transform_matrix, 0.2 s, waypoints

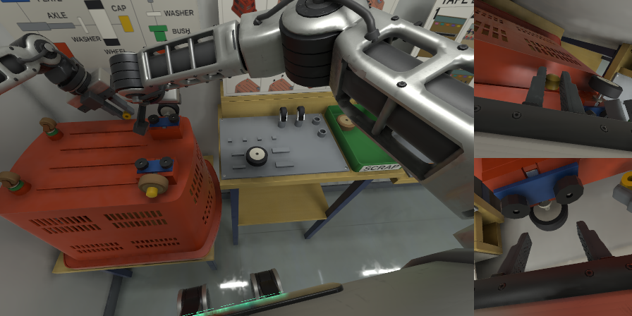R 591 95 902, 69 -2 -73, 11 99 8, 67. L 614 217 858, 16 -41 -90, 4 -91 42, 21. Base. Head -11 53. Camera 112 -14 1235, 59 -11 -80, -19 -98 0
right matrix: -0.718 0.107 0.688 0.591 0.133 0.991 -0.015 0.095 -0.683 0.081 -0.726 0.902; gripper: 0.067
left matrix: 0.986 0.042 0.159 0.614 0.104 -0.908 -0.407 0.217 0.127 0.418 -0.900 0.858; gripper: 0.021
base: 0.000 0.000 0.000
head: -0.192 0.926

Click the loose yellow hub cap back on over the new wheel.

right matrix: -0.778 0.092 0.622 0.570 0.182 0.980 0.081 0.095 -0.602 0.176 -0.779 0.915
left matrix: 0.991 -0.031 0.131 0.636 0.019 -0.932 -0.362 0.180 0.134 0.361 -0.923 0.864; gripper: 0.000
